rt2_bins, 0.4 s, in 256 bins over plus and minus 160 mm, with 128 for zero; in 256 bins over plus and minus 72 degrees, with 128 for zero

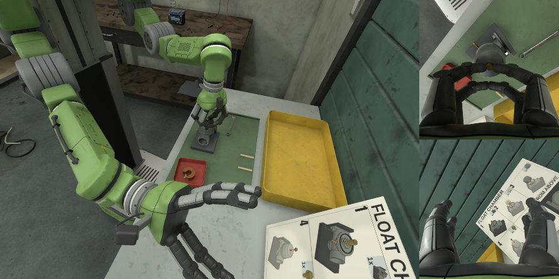R 671 -358 293, 99 -1 11, 9 -59 -80, 126, tips 18 -74 147, 18 74 147, -18 74 147, -18 -74 147. L 459 25 119, 0 0 -100, 52 85 0, 8, tips 18 12 130, 18 -11 130, -18 -7 130, -18 5 130. Base. Camera 658 -460 591, -26 64 -72, 90 43 7

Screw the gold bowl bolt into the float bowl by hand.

0 128 128 128 128 128 128 0 128 128 128 128 128 128 128 128 128 128 128 128 118 123 128 128 128 42 255 128 128 128 128 128 128 128 128 128 128 128 128 128 128 128
